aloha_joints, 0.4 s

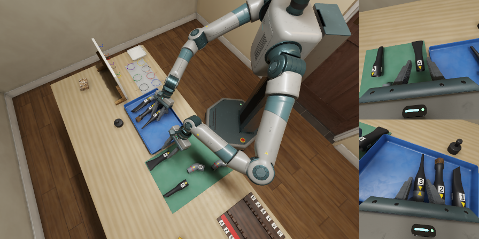R joints 63 -9 -88 62 -134 46 28, 672 309 22, 38 52 -76, 80 -60 -1, 47. L joints 15 67 -28 119 28 -82 -102, 558 548 79, 48 38 -79, 62 -79 0, 51. Torso joints 749. Camera 449 768 995, 6 -42 -90, -99 -12 -1
[0.253, 1.175, -0.481, 2.080, 0.493, -1.424, -1.782, 0.40, 1.103, -0.161, -1.535, 1.090, -2.334, 0.797, 0.485, 0.36, 0.749]

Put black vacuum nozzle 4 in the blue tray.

[0.222, 1.113, -0.527, 1.965, 0.407, -1.320, -1.787, 0.40, 1.112, -0.155, -1.531, 1.111, -2.332, 0.812, 0.493, 0.36, 0.749]
